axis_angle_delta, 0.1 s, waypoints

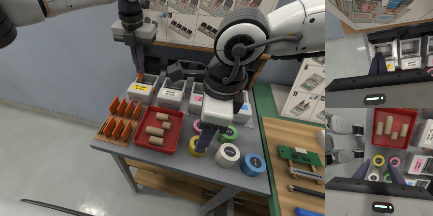R 372 -42 78, 0 0 -100, 100 -6 0, 66. L 615 205 90, 8 0 -100, -6 -100 0, 2. Base. Head 12 49. Camera 147 17 426, 65 14 -75, 21 -98 0

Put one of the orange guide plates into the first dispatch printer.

right position: 0.0 0.0 0.1
left position: 0.0 0.0 -0.1; rotation: 0.03 1.00 0.00 2.1; gripper: 0.0
base: 0.0 0.0 0.0
head: 0.2 -0.1
